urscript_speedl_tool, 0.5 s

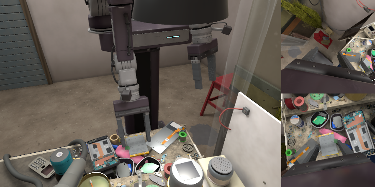R -34 471 449, 9 92 -38, -97 0 -24, 75. L 226 335 599, 17 97 -18, -75 0 -66, 78. Camera 504, -2 53 85, 100 4 0

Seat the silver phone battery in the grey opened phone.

speedl(in_tool([0.002, 0.002, -0.006, 0.00, 0.00, 0.00]), a=5) # right
rq_move(131) # right
speedl(in_tool([0.000, 0.000, 0.000, 0.00, 0.00, 0.00]), a=5) # left
rq_move(74) # left
